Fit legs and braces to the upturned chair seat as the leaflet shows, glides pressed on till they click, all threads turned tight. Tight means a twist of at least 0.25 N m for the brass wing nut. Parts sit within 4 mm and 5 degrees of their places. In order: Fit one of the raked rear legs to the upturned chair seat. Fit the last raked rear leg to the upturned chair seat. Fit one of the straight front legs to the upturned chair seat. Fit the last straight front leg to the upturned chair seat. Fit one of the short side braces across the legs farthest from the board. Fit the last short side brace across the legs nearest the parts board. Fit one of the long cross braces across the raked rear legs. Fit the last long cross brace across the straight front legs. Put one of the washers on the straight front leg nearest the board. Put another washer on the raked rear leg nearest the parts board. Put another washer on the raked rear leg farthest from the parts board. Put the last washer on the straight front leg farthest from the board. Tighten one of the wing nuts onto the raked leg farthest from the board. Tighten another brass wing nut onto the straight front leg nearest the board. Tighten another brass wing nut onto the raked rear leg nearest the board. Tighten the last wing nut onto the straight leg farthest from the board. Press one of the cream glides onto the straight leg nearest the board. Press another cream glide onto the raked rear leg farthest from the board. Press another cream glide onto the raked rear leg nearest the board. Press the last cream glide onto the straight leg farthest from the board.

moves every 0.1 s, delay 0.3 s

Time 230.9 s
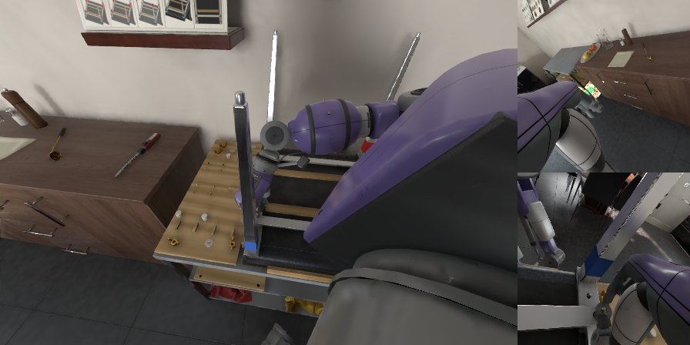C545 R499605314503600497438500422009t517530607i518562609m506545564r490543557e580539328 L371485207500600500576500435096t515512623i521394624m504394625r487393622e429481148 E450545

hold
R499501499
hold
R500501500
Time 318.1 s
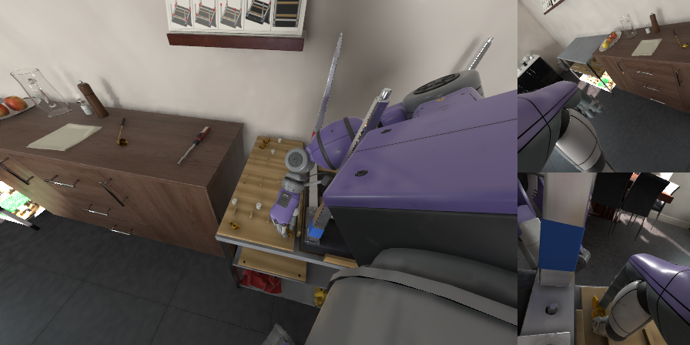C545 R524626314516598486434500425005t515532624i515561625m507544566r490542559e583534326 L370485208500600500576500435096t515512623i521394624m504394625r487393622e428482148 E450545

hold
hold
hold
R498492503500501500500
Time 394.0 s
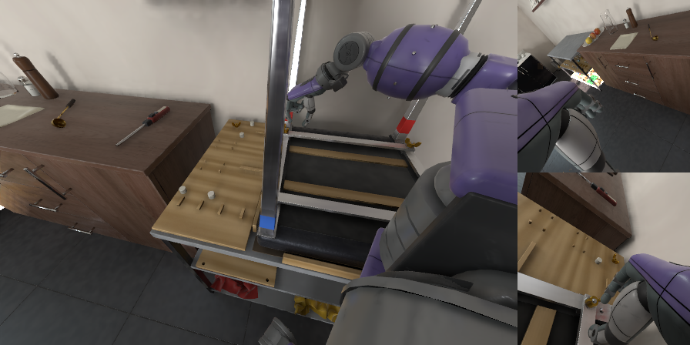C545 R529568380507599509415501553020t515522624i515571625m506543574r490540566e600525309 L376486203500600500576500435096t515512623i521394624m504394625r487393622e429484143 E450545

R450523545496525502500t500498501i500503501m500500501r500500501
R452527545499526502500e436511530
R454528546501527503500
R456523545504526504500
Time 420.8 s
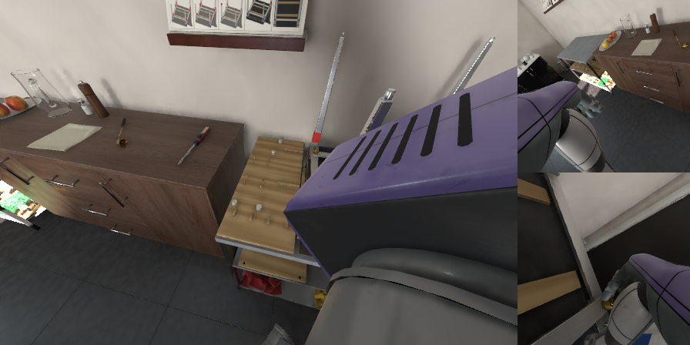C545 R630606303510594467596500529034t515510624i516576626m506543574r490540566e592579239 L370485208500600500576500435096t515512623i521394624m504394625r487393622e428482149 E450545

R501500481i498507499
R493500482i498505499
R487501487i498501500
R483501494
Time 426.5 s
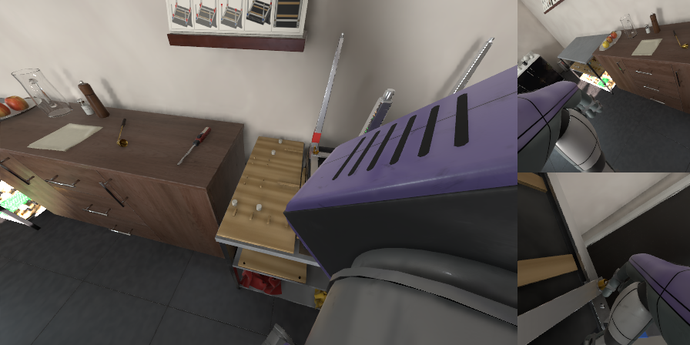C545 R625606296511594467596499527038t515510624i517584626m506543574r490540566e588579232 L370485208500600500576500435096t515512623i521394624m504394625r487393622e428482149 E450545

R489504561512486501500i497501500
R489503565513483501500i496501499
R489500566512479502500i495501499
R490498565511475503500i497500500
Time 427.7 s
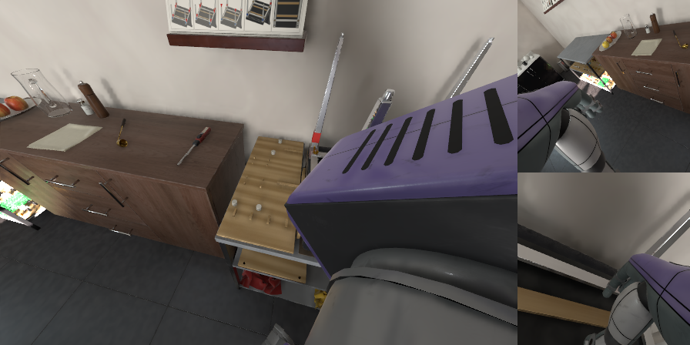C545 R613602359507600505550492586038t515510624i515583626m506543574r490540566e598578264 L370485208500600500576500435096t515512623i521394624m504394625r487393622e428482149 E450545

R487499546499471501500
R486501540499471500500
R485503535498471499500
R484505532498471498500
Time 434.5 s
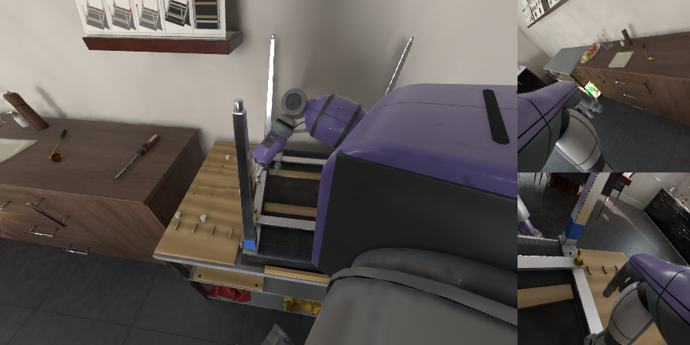C545 R507598343501600500424501435038t515510624i515583626m506543574r490540566e582558320 L370485208500600500576500435096t515512623i521394624m504394625r487393622e428482149 E450545

R493505486500492500500
R497502495
hold
hold
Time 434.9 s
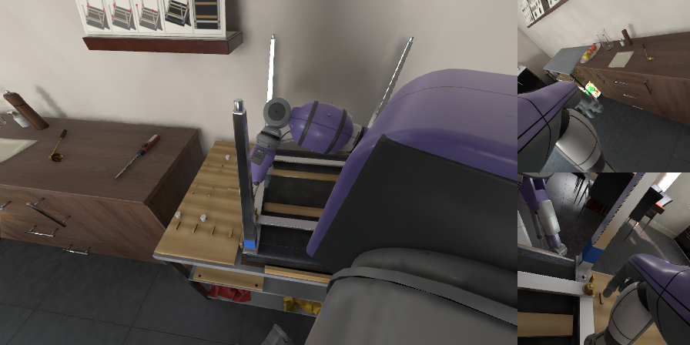C545 R501600330500600500444500417038t515510624i515583626m506543574r490540566e578560323 L370485208500600500576500435096t515512623i521394624m504394625r487393622e428482149 E450545

R500505500499501500500
R501511500
R501514501
R501513501
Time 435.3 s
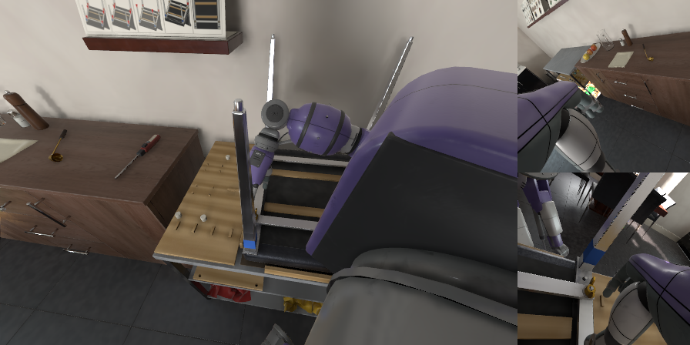C545 R501600329500600500445500416038t515510624i515583626m506543574r490540566e577560323 L370485208500600500576500435096t515512623i521394624m504394625r487393622e428482149 E450545

R502509500
R503505499
R505502499
R507501498
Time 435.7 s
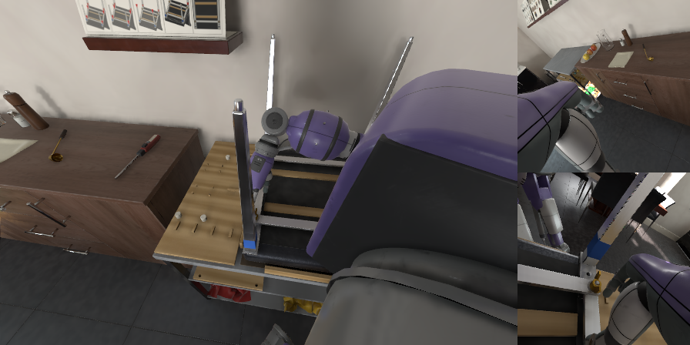C545 R501605329500600499445499417038t515510624i515583626m506543574r490540566e577562322 L370485208500600500576500435096t515512623i521394624m504394625r487393622e428482149 E450545

R507500498
R507500498
R508500497
R508500497i503497500
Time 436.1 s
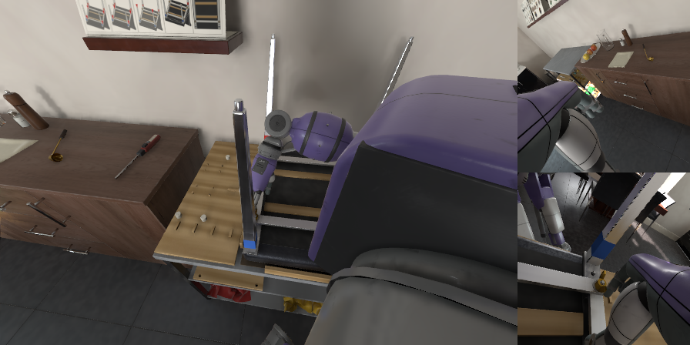C545 R503606329500600500444500417039t515510624i514584625m506543574r490540566e579562320 L370485208500600500576500435096t515512623i521394624m504394625r487393622e428482149 E450545

Ri504495500
hold
Ri505493500
Ri506492500
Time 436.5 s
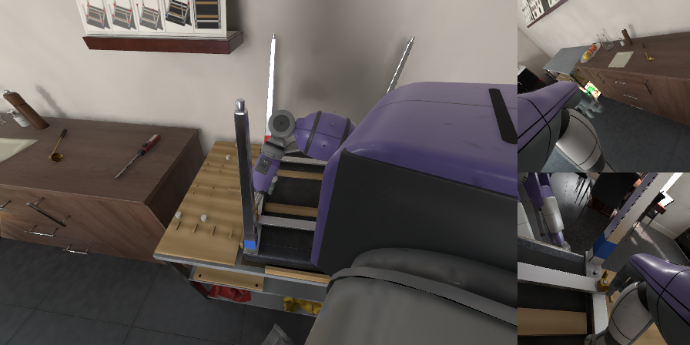C545 R505606329499600500443500418040t515510624i512588625m506543574r490540566e581561319 L370485208500600500576499435096t515512623i521394624m504394625r487393622e428482148 E450545

Ri506492501
R506499496i506491501
R507499495i507490501
R508500495
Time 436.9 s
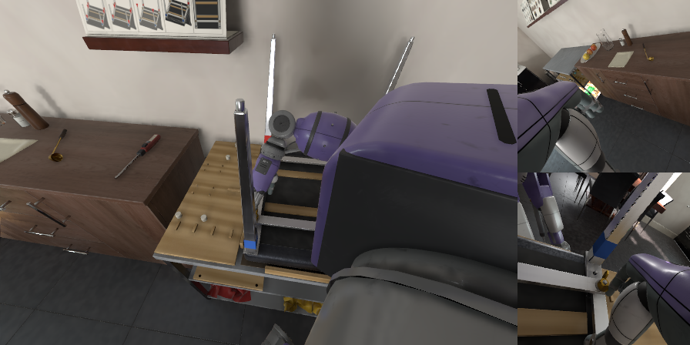C545 R505606329499600500443500418040t515510624i512587624m506543574r490540566e582561319 L370485208500600500576499435096t515512623i521394624m504394625r487393622e428482148 E450545

R508500495i507490500
Ri508490500
Ri508489500
R507500496
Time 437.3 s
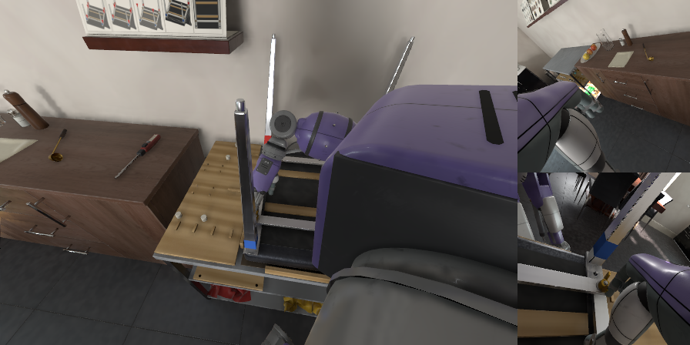C545 R505606328499600500442500418039t515510624i512586625m506543574r490540566e582561319 L370485208501600500576499435096t515512623i521394624m504394625r487393622e428482148 E450545

Ri508489501
hold
R506500496t500502500i506491501
R500500498t500508500i503489500
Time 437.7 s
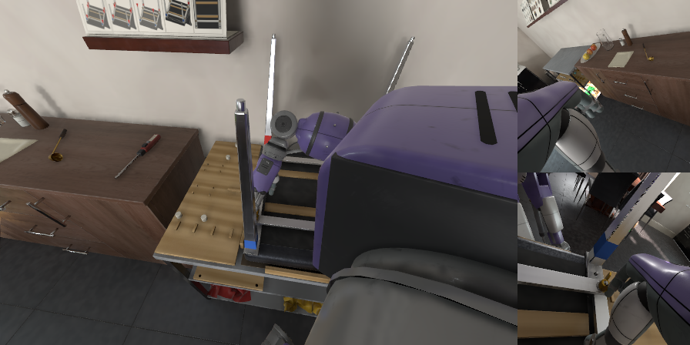C545 R506606328499600500442500419039t515510624i513585625m506543574r490540566e583561318 L370485208501600500576499435096t515512623i521394624m504394625r487393622e428482148 E450545

R494500501500496499500t500511500i502488500
R491500502t500510500i502488500
R490498503t500499500i501498500
R492487502t500505499i500495499m500500499r500500499
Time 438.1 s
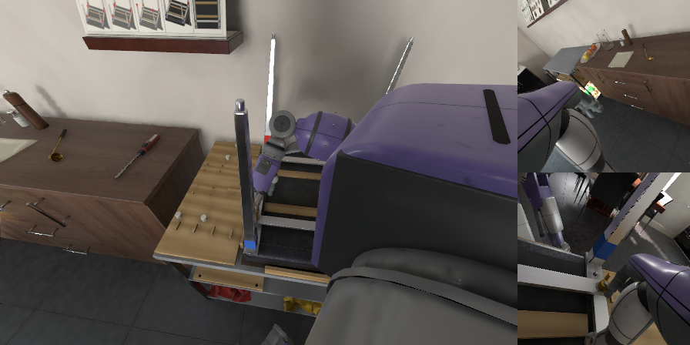C545 R504606328500600500443500418033t515515624i514582625m506543574r490540566e582561319 L370485208500600500576499435096t515512623i521394624m504394625r487393622e428482149 E450545

R493478500500501501500t501510498i501490498m500500497r500500497
R479487499499509501500t500503500i500496500m500500501r500500501
R461504498497517502500t500500501i500499500m500500501r500500501
R450515499497522502500t500504500i500495500m500500499r500500499
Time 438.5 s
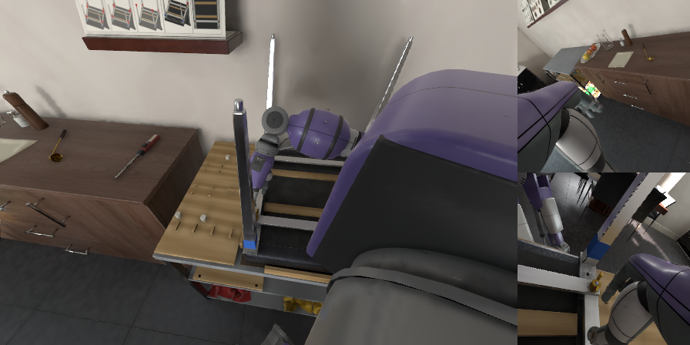C545 R501603329500600500444500417021t515522624i515572625m506543573r490540565e577561322 L370485208500600500576499435096t515512623i521394624m504394625r487393622e428482149 E450545

R447518501499523501500t500501500i500499500m500500501r500500501
R444520502500524501500t500498500i500503501
R445519502501524500500i499504501
R446519501502524499500
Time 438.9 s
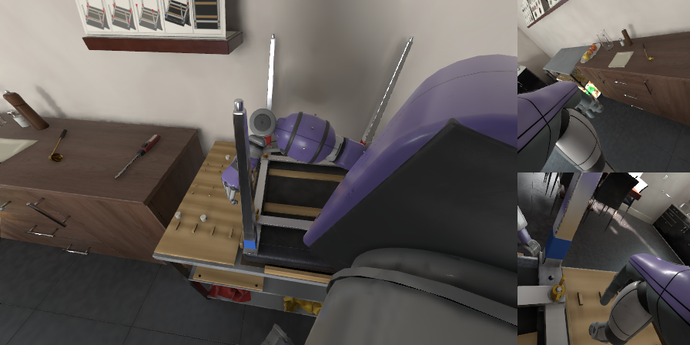C545 R485605329498600497426497433013t516527624i516566625m506543572r490540564e570567323 L370485208500600500576500435096t515512623i521394624m504394625r487393622e428482149 E450545

R452519501502522499500
R464520500502518500500
R478519500501512500500
R491512500501506500500
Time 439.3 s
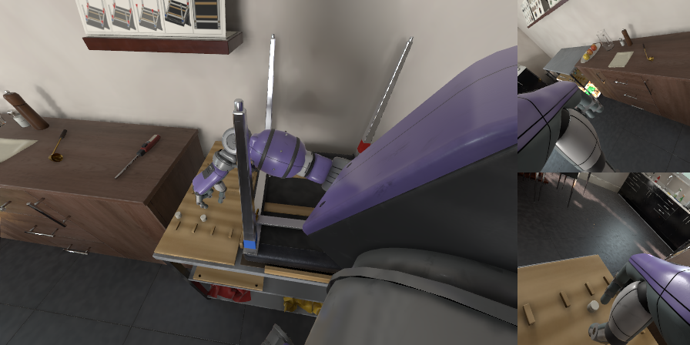C545 R462613330499600499408499461018t515524624i515570626m506543574r490540566e555577322 L370485208500600500576500435096t515512623i521394624m504394625r487393622e428482149 E450545

R497505499
hold
hold
hold
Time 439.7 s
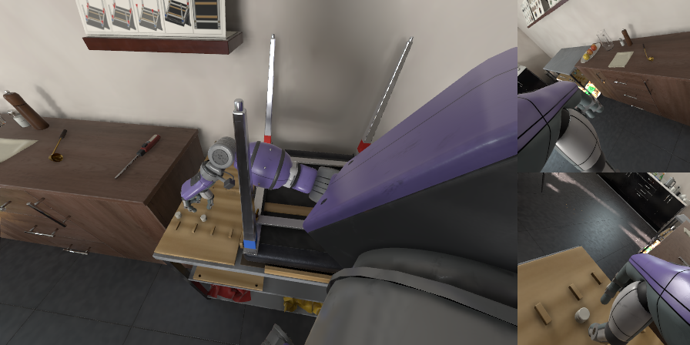C545 R454619330500600500403500475018t515524624i515570626m506543574r490540566e547583320 L370485208500600500576500435096t515512623i521394624m504394625r487393622e428482149 E450545

R500502499
R501503497
R501504496
R501504496500501500500
R500504495
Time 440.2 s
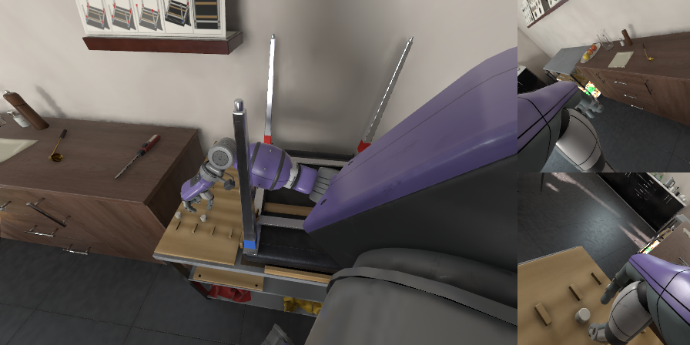C545 R454619330500600500403500475018t515524624i515570626m506543574r490540566e547583320 L370485208500600500576500435096t515512623i521394624m504394625r487393622e428482149 E450545

R500503495
R501504496
R501505498
R500506500
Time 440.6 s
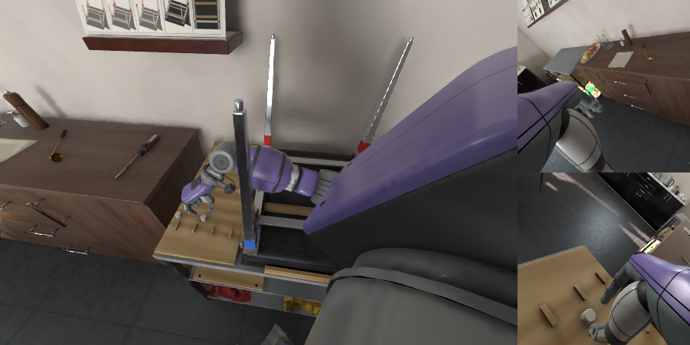C545 R454621328500600500403500476018t515524624i515570626m506543574r490540566e548584319 L370485208500600500576500435096t515512623i521394624m504394625r487393622e428482149 E450545

R500506500
R500506500
R500506500
R500506500
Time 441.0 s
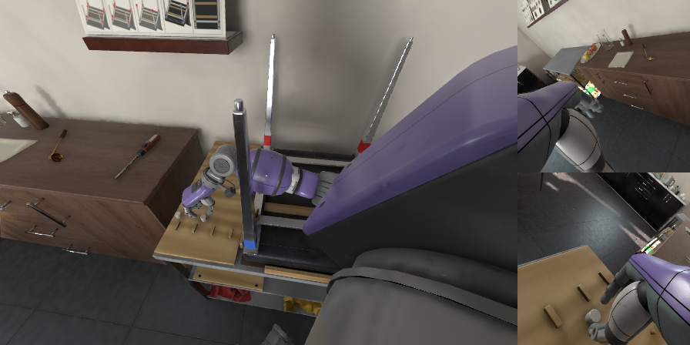C545 R455623327500600500403500476018t515524624i515570626m506543574r490540566e548584318 L370485208500600500576500435096t515512623i521394624m504394625r487393622e428482149 E450545

R500506500
R500505500
R500504500
hold
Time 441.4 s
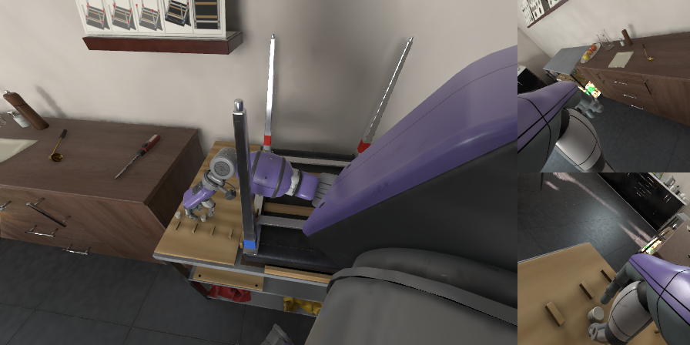C545 R455625327500600500403500476018t515524624i515570626m506543574r490540566e548585317 L370485208500600500576500435096t515512623i521394624m504394625r487393622e428482149 E450545

R500501500
hold
hold
hold
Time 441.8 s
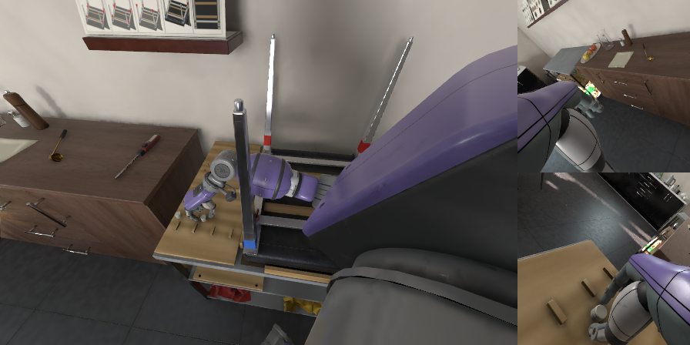C545 R455627327500600500403500476018t515524624i515570626m506543574r490540566e548586317 L370485208500600500576500435096t515512623i521394624m504394625r487393622e428482149 E450545

Rt500505500i500494500
hold
Ri501493499
Rt500504500i501493499
Ri500495500
Rt500503500i500497500
Rt500502499i500498499r500500499
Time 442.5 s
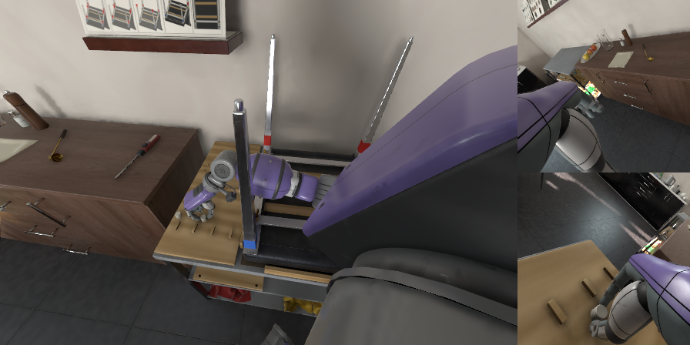C545 R455627327500600500403500476010t515528624i515564626m506543574r490540566e548586317 L370485208500600500576500435096t515512623i521394624m504394625r487393622e428482149 E450545

Rt500506498i501494498m500500498r500500497
Rt501510497i502491497m500500497
Rm500500497r500500497
Rt501511498i502490497m500500497r500500497
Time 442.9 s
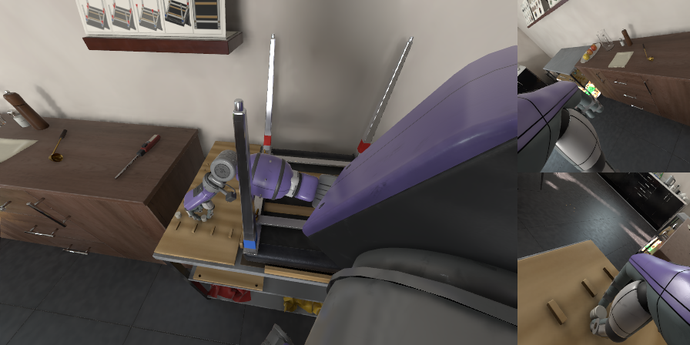C545 R455627327500600500403500476007t515530624i516561625m506543574r490540566e548586317 L370485208500600500576500435096t515512623i521394624m504394625r487393622e428482149 E450545

Ri501490497m500500497r500500497
Rt501511497i501489496m500500497r500500497
Rm500500497r500500497
Rm500500497
